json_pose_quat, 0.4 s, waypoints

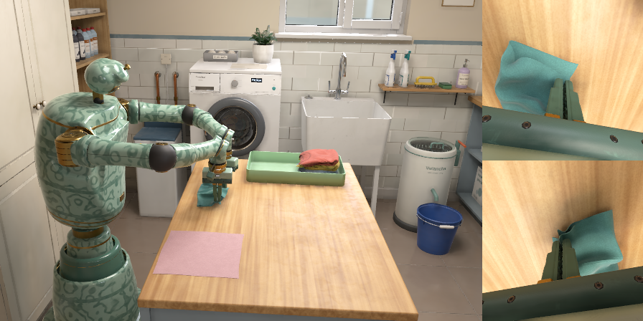R 546 -54 24, -1 4 -100, -100 -3 1, 3. L 560 65 23, 0 -6 -100, 97 -25 2, 2. Base. Camera 703 -1603 778, -4 93 -36, 100 5 1
{"right": {"position": [0.546, -0.054, 0.024], "rotation": [0.010, -0.719, 0.695, 0.020], "gripper": 0.003}, "left": {"position": [0.560, 0.065, 0.023], "rotation": [0.024, 0.791, 0.611, -0.018], "gripper": 0.002}, "base": [0.000, 0.000, 0.000]}

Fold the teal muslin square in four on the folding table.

{"right": {"position": [0.546, -0.059, 0.046], "rotation": [0.019, -0.712, 0.701, 0.018], "gripper": 0.000}, "left": {"position": [0.558, 0.071, 0.047], "rotation": [0.028, 0.771, 0.636, -0.019], "gripper": 0.005}}
